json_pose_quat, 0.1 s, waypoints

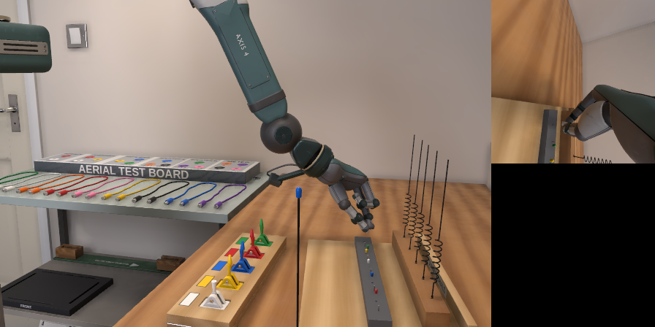R 359 -615 59, -21 -51 -84, 87 -49 8, 0, tips 15 37 124, 17 52 126, 6 44 66. Base. Camera -522 -756 342, 90 40 -19, 40 -92 -1
{"arm": {"position": [0.359, -0.615, 0.059], "rotation": [0.177, 0.833, 0.473, -0.226], "gripper": 0.000, "thumb": [0.015, 0.037, 0.124], "index": [0.017, 0.052, 0.126], "middle": [0.006, 0.044, 0.066]}, "base": [0.000, 0.000, 0.000]}

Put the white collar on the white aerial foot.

{"arm": {"position": [0.277, -0.577, 0.068], "rotation": [0.169, 0.853, 0.435, -0.233], "thumb": [0.016, 0.043, 0.123], "index": [0.018, 0.046, 0.124]}, "base": [0.001, 0.000, 0.000]}
